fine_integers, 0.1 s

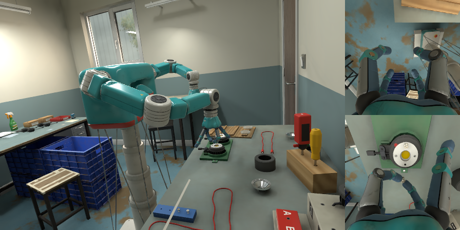R 477 -105 85, -1 -2 -100, 66 -75 1, 6, tips 0 -10 111, 90 0 114, 0 9 111, -90 0 114. L 311 401 152, -1 0 -100, 65 -76 -1, 64, tips 0 39 123, 39 0 123, 0 -38 123, -39 0 123. Base. Camera 605 -1033 453, -31 93 -23, 95 28 -13
47714,-10518,8526,29274,10960,-196,618,0,-1008,11097,8969,0,11405,0,950,11108,-8955,0,11417,31060,40102,15157,-29441,-10910,155,6355,0,3868,12328,3893,0,12316,0,-3827,12325,-3871,0,12333,0,0,0

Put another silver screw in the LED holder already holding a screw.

48196,-8713,7288,29001,11583,-75,412,0,-970,11033,9345,0,11067,0,788,11009,-9308,0,11054,31010,40060,15165,-29442,-10913,161,6407,0,3817,12329,3876,0,12319,0,-3795,12331,-3956,0,12334,-14,-3,-1
